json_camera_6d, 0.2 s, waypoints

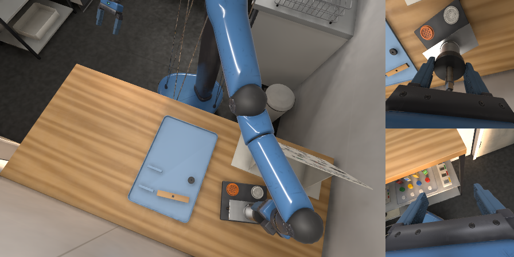R -430 -509 988, -41 79 45, -85 -51 12, 94. L 232 285 648, -6 32 95, 66 72 -20, 59. Base. Camera 1761, 6 -32 -95
{"right": {"position": [-0.430, -0.509, 0.988], "rotation": [-0.329, 0.335, -0.883, -0.852, -0.508, 0.125], "gripper": 0.094}, "left": {"position": [0.232, 0.285, 0.648], "rotation": [0.748, -0.613, 0.255, 0.661, 0.723, -0.201], "gripper": 0.059}, "base": [0.000, 0.000, 0.000]}

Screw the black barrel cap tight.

{"right": {"position": [-0.430, -0.509, 0.989], "rotation": [-0.330, 0.335, -0.883, -0.852, -0.508, 0.125], "gripper": 0.094}, "left": {"position": [0.231, 0.285, 0.648], "rotation": [0.964, -0.226, 0.138, 0.258, 0.921, -0.293], "gripper": 0.049}, "base": [0.000, 0.000, 0.000]}
